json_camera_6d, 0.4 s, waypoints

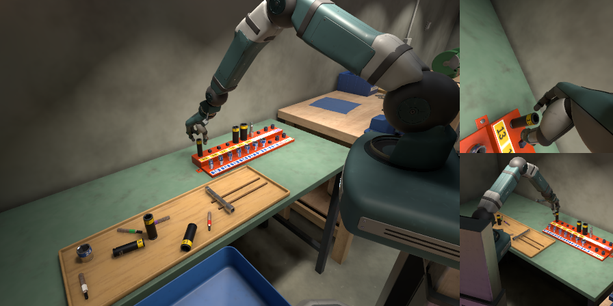R -126 -52 999, 11 78 62, -87 -23 44, 28, tips 15 17 125, 15 76 125, 6 44 74. Base. Camera 554, -3 -87 -49
{"arm": {"position": [-0.126, -0.052, 0.999], "rotation": [-0.486, 0.587, -0.647, -0.866, -0.228, 0.445], "gripper": 0.028, "thumb": [0.015, 0.017, 0.125], "index": [0.015, 0.076, 0.125], "middle": [0.006, 0.044, 0.074]}, "base": [0.000, 0.000, 0.000]}

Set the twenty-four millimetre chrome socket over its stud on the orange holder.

{"arm": {"position": [-0.135, -0.071, 0.976], "rotation": [-0.472, 0.585, -0.660, -0.875, -0.218, 0.432], "gripper": 0.028, "thumb": [0.016, 0.017, 0.125], "index": [0.015, 0.076, 0.125], "middle": [0.007, 0.044, 0.074]}, "base": [0.000, 0.000, 0.001]}
